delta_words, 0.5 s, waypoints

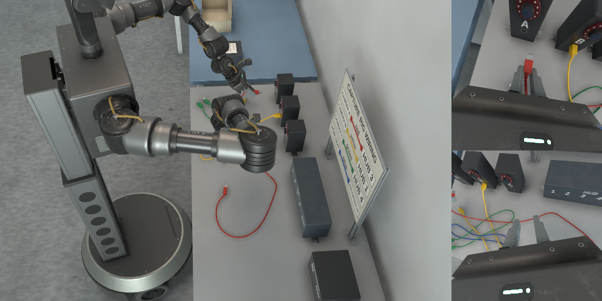R 111 1162 980, 54 78 31, 48 2 -88, 28. L 125 1287 1369, 65 76 3, 8 -2 -100, 15. Base. Camera 2139, 0 78 63, 100 0 0

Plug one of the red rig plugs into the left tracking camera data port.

R right 1 near 3 tipnear 1 cw 1 tipright 1 L right 27 down 28 away 24 tipaway 1 cw 1 close 15 B500500500
